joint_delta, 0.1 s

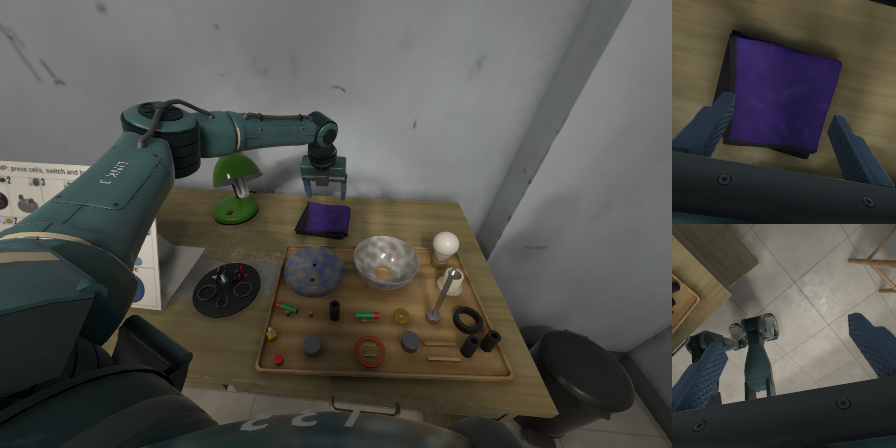R joints 119 72 -93 108 -74 110 -137, 380 -359 301, 1 0 -100, -8 -100 0, 110. L joints 96 40 -111 62 92 -67 44, 632 352 104, 24 9 -97, 37 -93 0, 85. Torso joints 321. Base. Head 28 40. Camera 104 40 509, 68 36 -64, 47 -88 0

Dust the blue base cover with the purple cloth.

L459492502486487533504500 B500500500
